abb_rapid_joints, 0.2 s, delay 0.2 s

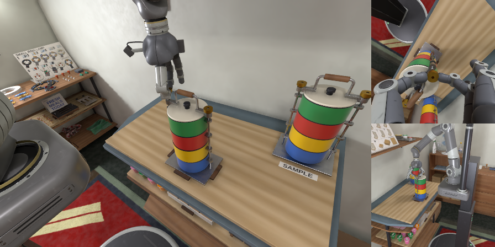R joints 28 10 24 124 -20 55 -48, 470 -40 315, 0 0 -100, 85 53 0, 20, tips 0 -24 157, 30 96 176, 0 19 160, -30 95 176. Torso joints 866. Base. Camera 115 -411 582, 58 52 -62, 60 -79 -11
MoveAbsJ [27.9,9.7,23.8,124.5,-19.6,54.5,-47.6], vmax, fine, tool0;
g_MoveTo 19.6;
Set_thumb [0.0,-23.6,157.3];
Set_index [30.3,95.7,176.2];
Set_middle [0.0,19.3,159.5];
Set_ring [-30.3,94.5,176.3];
Set_torso [866.2];
Set_base [0.0,0.0,0.0];

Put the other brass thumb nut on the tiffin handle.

MoveAbsJ [27.6,9.6,23.9,125.7,-19.3,53.1,-46.6], vmax, fine, tool0;
g_MoveTo 4.8;
Set_thumb [0.0,-13.0,152.3];
Set_index [30.3,95.3,176.3];
Set_middle [0.0,0.6,149.6];
Set_ring [-30.3,94.2,176.4];
Set_base [0.1,0.0,0.0];
